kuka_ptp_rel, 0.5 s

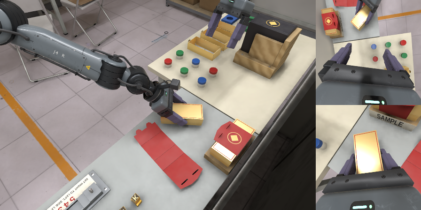R joints 11 22 -50 74 -10 -20 -154, 477 -63 30, 54 43 -72, 63 -78 0, 69. L joints 84 43 -119 98 -36 9 -145, 458 137 219, -1 -47 -88, -95 29 -14, 94. Torso joints 627. Camera 729 -435 611, -45 45 -77, 73 69 -2

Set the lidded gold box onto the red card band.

R: PTP_REL {A1 5.82, A2 8.38, A3 -0.09, A4 0.77, A5 -16.25, A6 9.11, A7 -0.18}
R: GRIP(67.0)
